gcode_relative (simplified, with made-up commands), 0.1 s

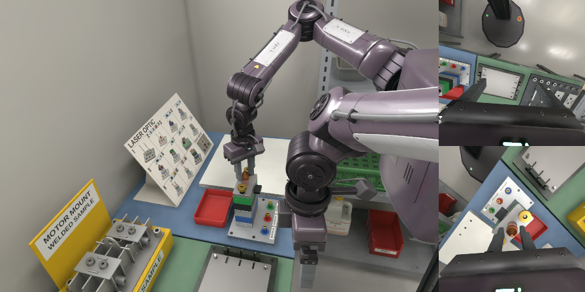R 453 -228 186, 0 0 -100, 79 61 0, 33. L 323 131 303, 0 0 -100, 0 100 0, 110. Base. Camera 387 491 782, 15 -82 -56, -99 -12 -9

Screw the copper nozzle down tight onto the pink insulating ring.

G4 P0
